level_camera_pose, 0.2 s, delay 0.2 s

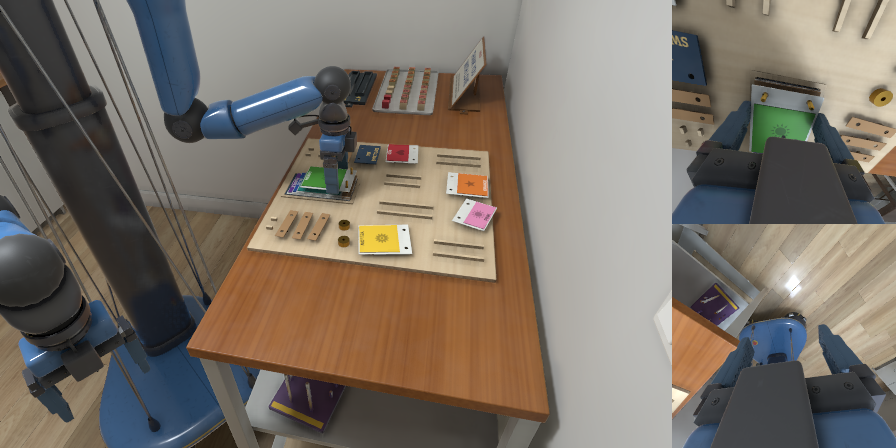R -342 536 320, 0 100 0, -75 0 -66, 94. L -24 579 870, 0 100 0, -23 0 -97, 89. Base. Camera 626, -3 64 77, 100 5 0
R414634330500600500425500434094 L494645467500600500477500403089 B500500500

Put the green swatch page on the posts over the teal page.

L494647468500600500477500403084
